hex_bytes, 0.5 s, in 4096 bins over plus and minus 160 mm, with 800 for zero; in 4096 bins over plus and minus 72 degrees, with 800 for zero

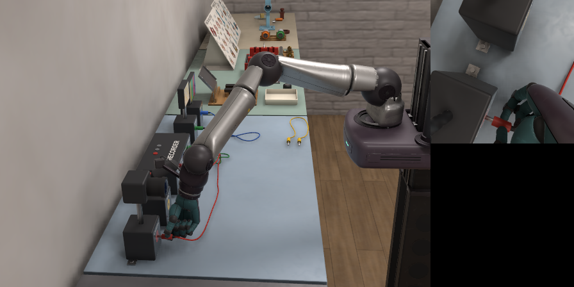R -158 822 1159, -42 64 -65, 8 74 67, 1, tips 17 35 105, 19 57 107, 7 45 62, -10 43 56, -22 42 51. Base. Camera 864, -2 42 91, 100 4 0

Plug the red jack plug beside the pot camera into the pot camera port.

7677FB7D1800800800F2E7DF75184A7EB8AE855800800800800800800800800800800800800
